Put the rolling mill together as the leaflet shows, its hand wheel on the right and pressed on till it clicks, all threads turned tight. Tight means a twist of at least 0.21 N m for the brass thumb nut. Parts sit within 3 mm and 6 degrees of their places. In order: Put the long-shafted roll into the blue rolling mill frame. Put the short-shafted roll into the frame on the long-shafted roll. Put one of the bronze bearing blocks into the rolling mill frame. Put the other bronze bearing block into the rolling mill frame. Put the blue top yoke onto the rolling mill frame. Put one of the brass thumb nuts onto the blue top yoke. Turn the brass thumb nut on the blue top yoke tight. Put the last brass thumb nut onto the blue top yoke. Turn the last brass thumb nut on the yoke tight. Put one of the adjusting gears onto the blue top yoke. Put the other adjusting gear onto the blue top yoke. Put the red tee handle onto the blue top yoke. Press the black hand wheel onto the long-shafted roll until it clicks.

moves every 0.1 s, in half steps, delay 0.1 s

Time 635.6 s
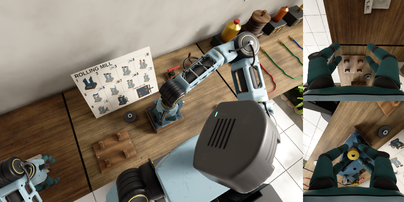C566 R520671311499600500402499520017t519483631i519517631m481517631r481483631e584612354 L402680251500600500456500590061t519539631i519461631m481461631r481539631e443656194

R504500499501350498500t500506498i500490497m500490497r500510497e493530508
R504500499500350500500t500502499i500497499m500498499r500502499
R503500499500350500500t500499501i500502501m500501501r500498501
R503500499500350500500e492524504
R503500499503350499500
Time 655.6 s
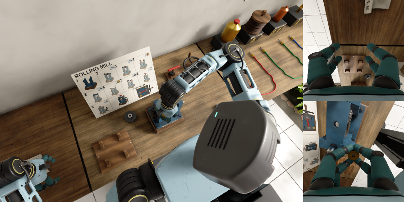C566 R520672311500600501550501413000t519492630i519507630m481508631r481493630e581625356 L402680251500600500456500590061t519539631i519461631m481461631r481539631e443656194

R503498499499658502500i500499500m500497499r500501500
R502498501500658500500m500498499r500501500
R502500501497660501500i500501500e504474495
R502500501499660502500t500500501m500499500r500501500
R503498499499658502500r499500500
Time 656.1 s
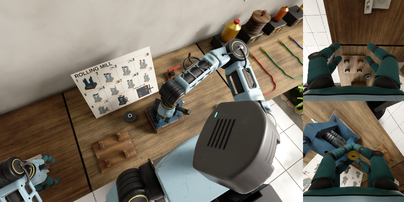C566 R520672311500600501444500417000t519492631i519507631m481508631r481493631e582620356 L402680251500600500456500590061t519539631i519461631m481461631r481539631e443656194

R503498499499658502500e504470493
R503500499497658501500r500499500
R502500501497660501500t500501499
R503500499499660502500e505468491
R503500499500658500500
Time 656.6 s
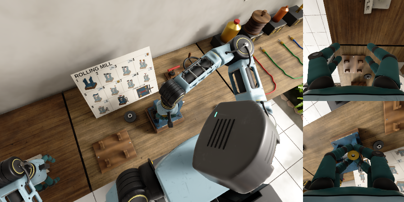C566 R520672311500600500401500514000t519491631i519508631m481508631r481492631e583615354 L402680251500600500456500590061t519539631i519461631m481461631r481539631e443656194

R503500499500658500500
R503500499499658502500e504464487
R503498499499660502500
R503498499499660502500
R503498499499658502500m500499500e504460482
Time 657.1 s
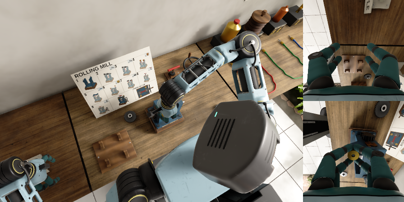C566 R520672311500600500469500595000t519491631i519508631m481508631r481492631e584607352 L402680251500600500456500590061t519539631i519461631m481461631r481539631e443656194

R503500499499658502500t500501500m500499500
R503500499499650502500t500499500i500501500m500501500r500499500
R503500499500610500500t500496500i500503500m500503500r500496500
R503500499500562500500t500494500i500506500m500505500r500494500
Rt500494500i500507500m500506499r500493500
